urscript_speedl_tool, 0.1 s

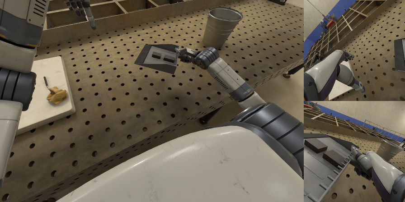R 170 465 584, -33 90 28, 9 -26 96, 0, tips 65 96 79, 19 29 74, 5 30 70, -9 28 64, -21 30 61. L -216 184 463, 0 100 0, 47 0 -89, 96, tips 15 12 123, 21 -106 124, 4 -106 125, -13 -107 122, -28 -104 102. Base. Camera 686, 0 84 55, 100 0 0

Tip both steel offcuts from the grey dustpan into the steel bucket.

speedl(in_tool([0.000, 0.000, 0.000, 0.00, 0.00, 0.00]), a=5) # right
rq_move(255) # right
set_thumb([0.000, 0.000, 0.000]) # right
set_index([0.000, 0.000, 0.000]) # right
set_middle([0.000, 0.000, 0.000]) # right
set_ring([0.000, 0.000, 0.000]) # right
set_little([0.000, 0.000, 0.000]) # right
speedl(in_tool([0.000, 0.000, 0.000, 0.00, 0.00, 0.00]), a=5) # left
rq_move(0) # left
set_thumb([0.000, 0.000, 0.000]) # left
set_index([0.000, 0.000, 0.000]) # left
set_middle([0.000, 0.000, 0.000]) # left
set_ring([0.000, 0.000, 0.000]) # left
set_little([0.000, 0.000, 0.000]) # left
set_base([0.000, -0.114, 0.08])
